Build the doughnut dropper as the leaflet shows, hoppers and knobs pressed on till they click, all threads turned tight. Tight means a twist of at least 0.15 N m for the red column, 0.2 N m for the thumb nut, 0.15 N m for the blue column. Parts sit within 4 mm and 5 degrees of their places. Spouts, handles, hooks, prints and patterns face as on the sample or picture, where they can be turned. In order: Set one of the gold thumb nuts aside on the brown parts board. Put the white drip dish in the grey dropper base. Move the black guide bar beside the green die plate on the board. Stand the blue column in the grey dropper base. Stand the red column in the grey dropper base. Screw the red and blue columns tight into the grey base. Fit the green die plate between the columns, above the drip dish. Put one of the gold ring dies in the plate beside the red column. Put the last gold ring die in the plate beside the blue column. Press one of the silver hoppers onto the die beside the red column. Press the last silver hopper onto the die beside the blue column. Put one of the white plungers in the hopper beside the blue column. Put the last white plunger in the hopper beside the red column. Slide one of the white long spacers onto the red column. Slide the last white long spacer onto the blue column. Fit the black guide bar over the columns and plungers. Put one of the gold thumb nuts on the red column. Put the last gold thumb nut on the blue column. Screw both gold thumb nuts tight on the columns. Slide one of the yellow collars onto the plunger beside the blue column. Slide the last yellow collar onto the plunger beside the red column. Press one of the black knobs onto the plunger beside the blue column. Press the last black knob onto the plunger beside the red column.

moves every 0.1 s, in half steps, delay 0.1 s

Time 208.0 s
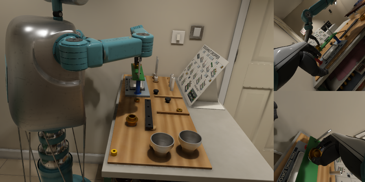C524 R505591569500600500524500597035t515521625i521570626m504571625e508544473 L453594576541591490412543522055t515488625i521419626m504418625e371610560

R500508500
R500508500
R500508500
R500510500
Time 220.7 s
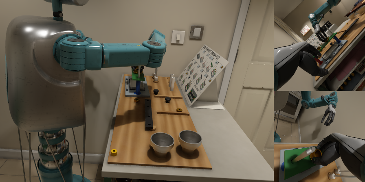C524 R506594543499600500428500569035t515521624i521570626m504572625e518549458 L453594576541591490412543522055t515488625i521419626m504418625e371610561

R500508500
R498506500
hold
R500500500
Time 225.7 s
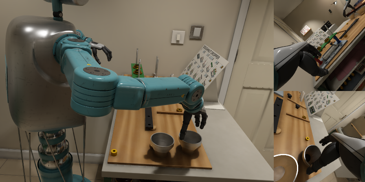C524 R556605409500600501570500572096t516489624i521604625m504604625e480545352 L453594575541590490412543522055t515488625i521419626m504418625e371610560

hold
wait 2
R500510500498500500500
R500522500
R502528500
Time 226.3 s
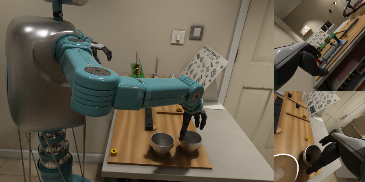C524 R556606409500600500569500572096t516489624i521604625m504604625e481545352 L453594575541590490412543522055t515488625i521419626m504418625e371610560

R502526500
R500516500
hold
hold
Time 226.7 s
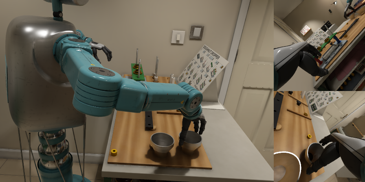C524 R556611409500600500569500572096t516489624i521604625m504604625e482545353 L453594575541591490412543522055t515488625i521419626m504418625e371610560

hold
Rt500507501i500492501m500495500
hold
Rt499507500m500495500
Rt499504500i500496500m500495500
Rt500504500i500496500m500495500
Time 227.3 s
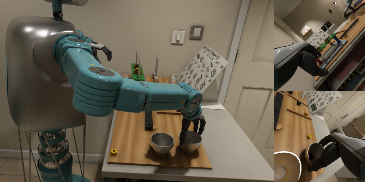C524 R556611409500600500569500572086t515497624i521596626m504599625e482545353 L453594576541590490412543522055t515488625i521419626m504418625e371610560

Rt500505500i500496500m500495500
Rt500505500i500499500m500495500
Rt500499500i500501500m500495500
Rt500501500i500499500m501500500
Rt500512501i500493501m500497500
Rt501524500i499486501m500495500
Rt501531499i499481501m500491500
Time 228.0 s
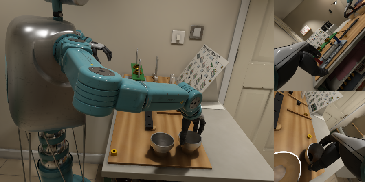C524 R556611409500600500569500572078t515500624i521593626m504594625e482545353 L453594575541590490412543522055t515488625i521419626m504418625e371610560

R500492502t501529498i499481500
R500480502m500490499
R502468516
R504458543500498500500
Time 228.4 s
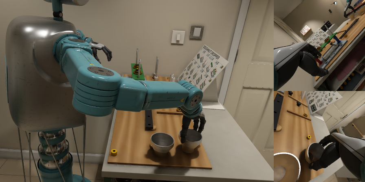C524 R556607410500600500569500572076t515502624i521593626m503593625e482545353 L453594575541590490412543522055t515488625i521419626m504418625e371610561

R504460571
R505470594500496500500
R506478604500496500500
R508480606500496500500
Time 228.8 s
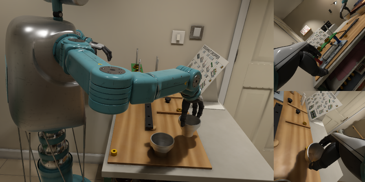C524 R557600426500600500568500574076t515502624i521593626m503593625e489545356 L453594575541591490412543522055t515488625i521419626m504418625e371610561

R508480606500496498500
R508480606500494498500
R508480606
R508480606502496500500e565498571
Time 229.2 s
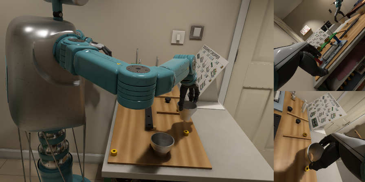C524 R559596451500600499565500576076t515502624i521593626m503593625e507547370 L453594575541591490412542522055t515488625i521419626m504418625e371610561

R506480606502494500500e560494575
R502480605e556494580
R498480607500496498500e549496581
R494478606500494498500e543492585
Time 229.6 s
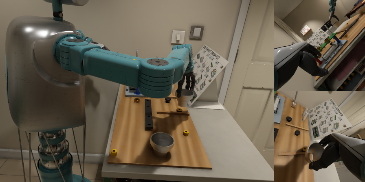C524 R559592472500600500563500578076t515502624i521593626m503593625e516546383 L454594576541591490412542522055t515488625i521419626m504418625e371610561

R486480605
R480478604500496500500
R474480601500494500500
R468478601
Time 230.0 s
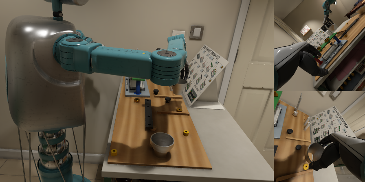C524 R556588494500600499560501580076t515502624i521593626m503593625e524545402 L453594576541591490412542522055t515488625i521419626m504418625e371610560

R460478598502496498500e512484586
R453478594502494498500e507484584
R449480592e501484583
R443480589500496500500e495482582
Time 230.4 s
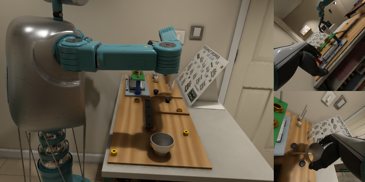C524 R547583515500600500557500582076t515502624i521593626m503593625e527542420 L453594576541591490412542522054t515488625i521419626m504418625e371610561

R438480586500494500500
R436480584
R434480582502496500500
R434480584502496500500
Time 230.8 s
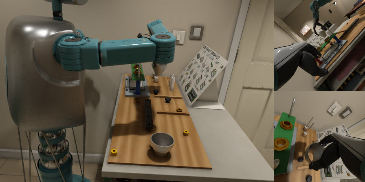C524 R533579534500600499554500584076t515502624i521593626m503593625e525539438 L453594576541591490412542522054t515488625i521419626m504418625e371610560

R434480584500494500500e468482584
R432480584e460476585
R434480582500496498500
R432480582502496500500
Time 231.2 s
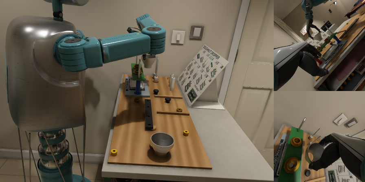C524 R519575552500600499552501586076t515502624i521593626m503593625e518535457 L454594576541591490412542522055t515488625i521419626m504418625e371610561

R437488576502496500500
R447502565500496500500
R466516546
R485526522502498498500
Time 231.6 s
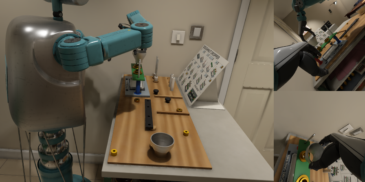C524 R506575568500600499549501587076t515502624i521593626m503593625e505535475 L453594576541591490412542522055t515488625i521419626m504418625e371610560

R497522506
R500512498
hold
hold
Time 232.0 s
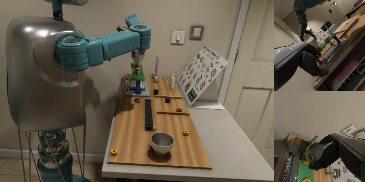C524 R505578568501600500548500587076t515502624i521593626m503593625e505537475 L453594575541591490412543522055t515488625i521419626m504418625e371610560

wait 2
R500500500500500502500
R500500500499500504500
R500504498499500504500
R500506498
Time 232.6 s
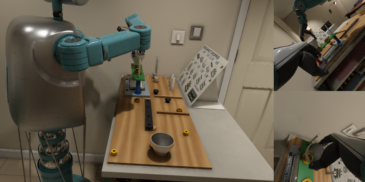C524 R505578568499600500548501587076t515502624i521593626m503593625e505537475 L453594576541590490412543522055t515488625i521419626m504418625e371610560

R500508500
R500508500
R500510500
R500510500
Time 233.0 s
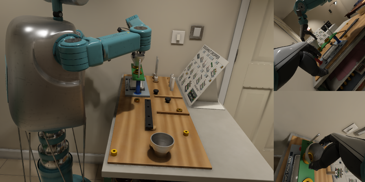C524 R505579568499600500548501587076t515502624i521593626m503593625e506538475 L453594576541590490412543522055t515488625i521419626m504418625e371610560

R500508500
R500508500
R500508500
R500506500e500494500
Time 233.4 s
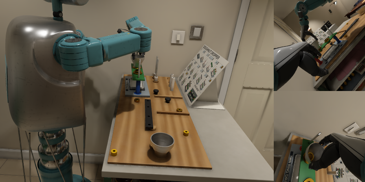C524 R505581568498600500548501587076t515502624i521593626m503593625e506539475 L453594576541590490412543522055t515488625i521419626m504418625e371610560

Re500494498
R500502500
hold
hold
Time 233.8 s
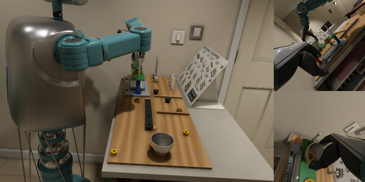C524 R505582568499600500548501587076t515502624i521593626m503593625e506539474 L453594575541591490412543522055t515488625i521419626m504418625e371610560

Rt502541494i499473498m501486499
R500504500t503547492i499469498m501484499
R500510500t503549491i499467497m501483499
R500518500t504549490
R500524500
R500530500
R500532500
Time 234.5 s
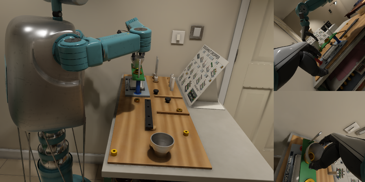C524 R505583568499600501548500587075t515502624i521593625m503593625e506539474 L453594575541590490412543522055t515488625i521419626m504418625e371610560

R500534500
hold
R500532500
R500522500
R500512500
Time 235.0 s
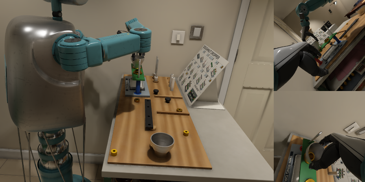C524 R505583568499600501549499587075t514502624i521593625m503593625e506540474 L453594575541590490412543522055t515488625i521419626m504418625e371610560

R500504500
R500500500
R500498500
hold
hold
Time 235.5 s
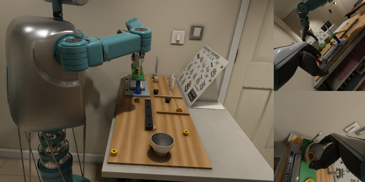C524 R505582568499600500548501587075t515502624i521593626m503593625e506539474 L453594576541590490412543522055t515488625i521419626m504418625e371610560

Rt501526498i499483500m500491499
R500498500t500501500i500500501m500499500
Rt500499500i500501500m500501500
Rt500498500i500501500m500502500
R500498500t500499500i500501500m500502500
Rt500499500i500503500m500503500
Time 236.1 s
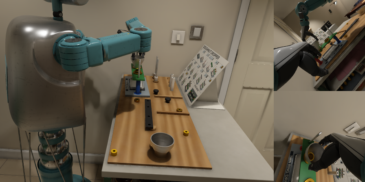C524 R505582568499600500548501587081t514499624i521595626m503595625e506539475 L453594576541590490412543522055t515488625i521419626m504418625e371610560

R500494500t501491500i500508500m500508500
R500488500t501490499i500509499m501509500
R500482500t501493500i500505500m501505500
R500478500t500499500i500499500
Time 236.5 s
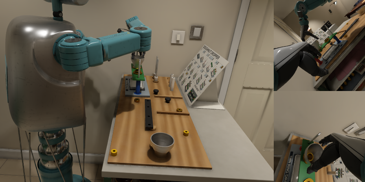C524 R505580568499600500548501587096t515490624i521604625m504603625e506538475 L453594576541591490412543522055t515488625i521419626m504418625e371610560

R500484500t500502501i500498501
hold
hold
hold
R500488500t500498499i500502499m500502500
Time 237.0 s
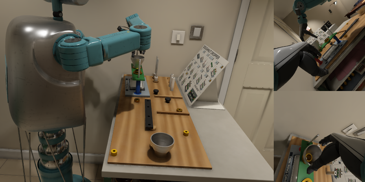C524 R505578568498600500548501587096t515491624i521602625m504603625e505537475 L453594575541590490412543522055t515488625i521419626m504418625e371610560

R500472500
R503448496e494462499
R503428490e493442493
R510420469502502500500i500501500e509442475
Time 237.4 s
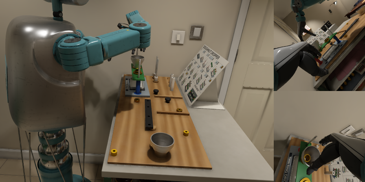C524 R505572568499600500548501588096t515489623i521604625m504605625e505533475 L453594576541590490412543522055t515488625i521419626m504418625e371610560

R517432446500504500500e524456455
R527464423500508500500e545476434
R533492410500510500500e556492417
R534512402500510500500e554502413
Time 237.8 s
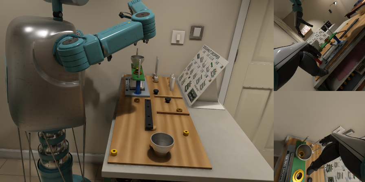C524 R509558558499600500551500586096t515489623i521605624m504605625e510524465 L453594576541590490412543522055t515488625i521419626m504418625e371610561

R532522399498510502500e551516410
R532528401498510502500e542524411
R533528404498510500500
R532528401498508500500
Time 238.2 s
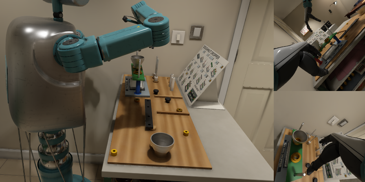C524 R516562536499600501558500582096t515489623i521605625m504605625e521526446 L453594576541590489412543522055t515488625i521419626m504418625e371610561

R530528401498508502500
R529528403498510502500
R529528403500510500500e506516400
R526528401500508500500
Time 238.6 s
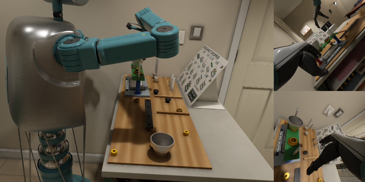C524 R523569513499600500564500577096t515489623i521605625m504605625e526532420 L454594576541590489412543522055t515488625i521419626m504418625e371610560

R522526398498508500500
R520528400498510502500
R518526399498510502500
R514526399498510500500
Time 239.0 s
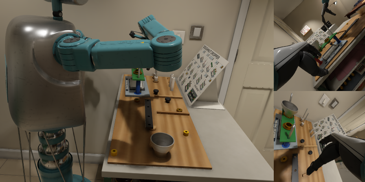C524 R528574493499600501568500573096t515489623i521605625m504605625e524536403 L453594575541590489412543522055t515488625i521419626m504418625e371610560

R512526399498510500500
R508526398498508500500
R506526398500508500500
R502528397500510500500
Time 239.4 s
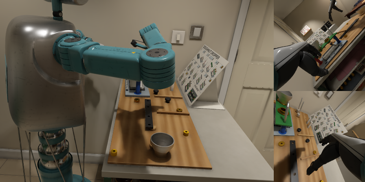C524 R531580469499600500573500568096t515489623i521605625m504605625e512542376 L453594576541590489412543522055t515488625i521419626m504418625e371610560

R500528397498510500500
R498526397498508502500
R496526397500508502500
R496526397500510500500e394516435
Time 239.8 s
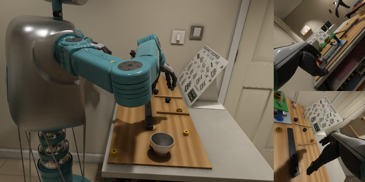C524 R531585449499600500577500563096t515489623i521605625m504605625e497544362 L453594576541590489412543522055t515488625i521419626m504418625e371610560

R496526398498510500500e394520447
R498526399498510500500
R496526397500510500500
R494528396500510502500
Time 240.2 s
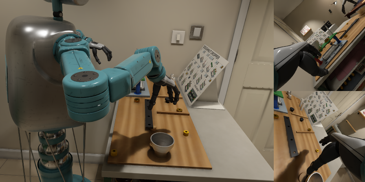C524 R530591424500600500582500557096t515489623i521605625m504605625e468548348 L453594576541590490412543522055t515488625i521419626m504418625e371610560

R497528401498508500500
R499536419498506500500e432506495
R498542441500506500500
R498540469
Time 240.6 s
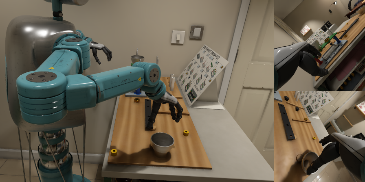C524 R529597407500600500585500553096t515489623i521605625m504605625e454548347 L453594575541590489412543522055t515488625i521419626m504418625e371610560

R499532490
R500518500
hold
hold
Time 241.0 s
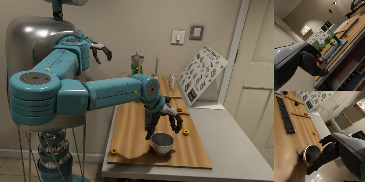C524 R529604403500600500586500551096t515489623i521605625m504605625e451548347 L453594576541590490412543522055t515488625i521419626m504418625e371610561

hold
hold
R502512500
R504524501
R504530501
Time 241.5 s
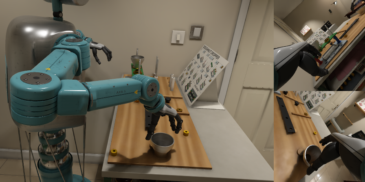C524 R529606403500600500586500551096t515489623i521605625m504605625e452548347 L453594576541590490412543522055t515488625i521419626m504418625e371610561

R502528500
R500518500
Re498508500
hold
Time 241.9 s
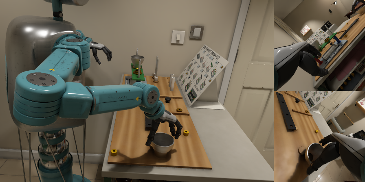C524 R530611403500600500586500551096t515489623i521605625m504605625e453548347 L453594575541591490412543522055t515488625i521419626m504418625e371610561

hold
Rt500505501i500496501m500497500
Rt500507501i500494501m500495500
Ri500494500
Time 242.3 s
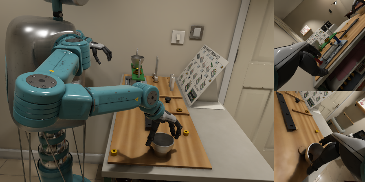C524 R530611403500600500586500551096t515491623i521602625m504603625e453549347 L453594576541591490412543522055t515488625i521419626m504418625e371610561

Ri500495500m500495500
Ri500496500m500495500
Ri500495500m500495500
Rt500494499i500495500m500495500
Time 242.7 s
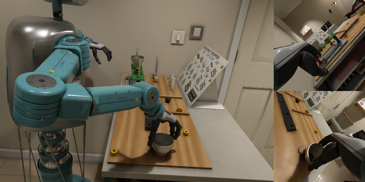C524 R530611403500600500586500551084t515497625i521596625m504597625e453549347 L453594575541591490412543522055t515488625i521419626m504418625e371610560

Ri500495500m500495500
Ri500501500m500495500
Rm500495500
Rm500495500
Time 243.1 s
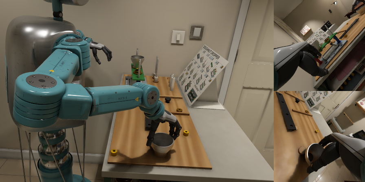C524 R530610403500600500586500551085t515492624i521592625m504592625e453549347 L453594576541590490412543522055t515488625i521419626m504418625e371610560

Rt500507502i500495501m500499500
Rt500516503i500488501m500497500
Rt500526503i499482500m500494499
R500498500t501526502i499483499m500491499
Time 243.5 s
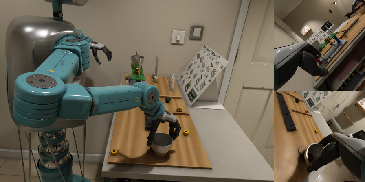C524 R530610403500600500586500551080t515495625i521590626m504590625e453549347 L453594575541590490412543522055t515488625i521419626m504418625e371610560

R500488500m500490499
R500472502
R501448508
R501430522
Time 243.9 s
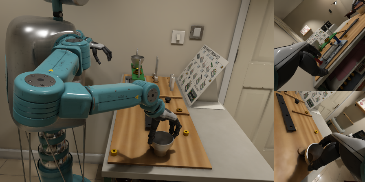C524 R530608403500600500586500551077t515497625i521589626m504589625e453549347 L453594575541591490412543522055t515488625i521419626m504418625e371610560

R501428549500496500500e538500503
R504436573500494500500e560502502
R506448590500494500500e585496510
R505460598500496500500e599494517
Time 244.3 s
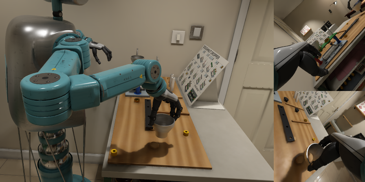C524 R530593412500600500585500553077t515497625i521589626m504589625e460548347 L453594575541590490412543522055t515488625i521419626m504418625e371610560

R505464600500496500500
R504464602500494500500
R504464602500494500500
R505464600500494498500
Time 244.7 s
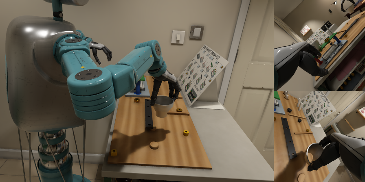C524 R531584437499600499582501557077t515497625i521589626m504589625e489545356 L453594575541591490412543522055t515488625i521419626m504418625e371610561

R503464599502494498500
R498464601502494500500
R494464600t499524501e587474589
R492464602500496500500e576468593
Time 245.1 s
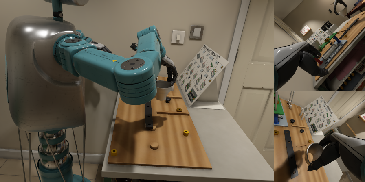C524 R531577455500600500580500560077t515497625i521589626m504589625e505543369 L453594575541591490412542522055t515488625i521419626m504418625e371610561

R488464599500494498500
R485464599500494500500
R483464599500494500500
R481464598500494500500
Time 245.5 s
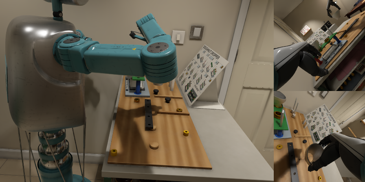C524 R529570477500600499578501562077t514497625i521589626m504589625e520536390 L453594575541591490412542522055t515488625i521419626m504418625e371610560

R477464598502494498500e522464602
R473464597502494498500
R469464595502494500500t501524502
R467464594500494500500
